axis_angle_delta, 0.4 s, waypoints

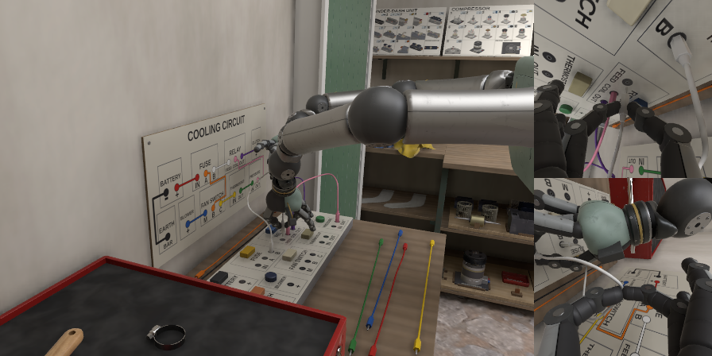R 703 -26 223, 10 90 -42, 5 41 91, 0, tips 0 -9 128, 23 77 145, 0 6 131, -23 77 145. L 665 -23 79, 13 -48 -87, 91 41 -9, 4, tips 0 13 144, 23 -78 145, 0 -9 146, -23 -82 144. Base. Camera 381 1023 544, 29 -91 -29, -95 -30 1

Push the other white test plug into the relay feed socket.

right position: 0.9 0.2 -1.6; rotation: -1.00 -0.06 0.01 5.1; thumb: 0.0 0.7 -0.5; index: 0.0 0.0 0.0; middle: 0.0 -1.2 -0.8; ring: 0.0 0.0 0.0
left position: 0.0 0.1 -0.8; rotation: 0.84 0.54 -0.02 1.5; gripper: 0.0; thumb: 0.0 -2.3 -1.3; index: 0.0 0.0 0.0; middle: 0.0 3.5 -2.4; ring: 0.0 0.0 0.0
base: 0.0 0.0 0.0
